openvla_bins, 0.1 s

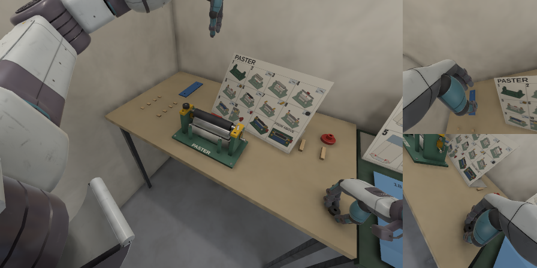R 415 231 515, 0 70 72, 6 -71 70, 22, tips 21 34 154, 34 76 155, 9 76 155. L 51 -424 677, 0 71 71, -20 69 -69, 43, tips 22 -26 153, 34 -90 154, 9 -89 154. Base. Head 47 45. Camera 1348, 0 -71 -71

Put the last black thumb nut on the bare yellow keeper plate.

128 128 128 128 128 128 10 128 131 127 128 127 128 128 126 127 128 128 128 128 128 128 91 128 128 128 128 128 128 128 128 128 128 128 128 128 128
